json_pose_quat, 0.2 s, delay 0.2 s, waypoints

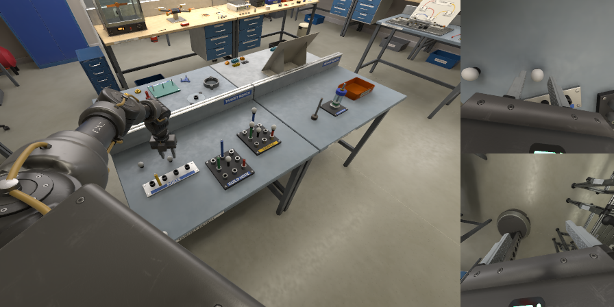R 390 -498 374, 0 0 -100, 0 -100 0, 110. L 496 632 43, 0 0 -100, 57 -82 0, 44. Base. Head 32 49. Camera 117 41 777, 56 35 -75, 52 -85 0
{"right": {"position": [0.390, -0.498, 0.374], "rotation": [0.000, 1.000, 0.000, 0.000], "gripper": 0.110}, "left": {"position": [0.496, 0.632, 0.043], "rotation": [0.002, 0.954, 0.300, 0.000], "gripper": 0.044}, "base": [0.000, 0.000, 0.000], "head": [0.551, 0.849]}

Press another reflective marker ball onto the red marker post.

{"left": {"position": [0.496, 0.632, 0.021], "rotation": [0.002, 0.954, 0.299, 0.000]}, "base": [0.000, 0.000, -0.001], "head": [0.533, 0.849]}
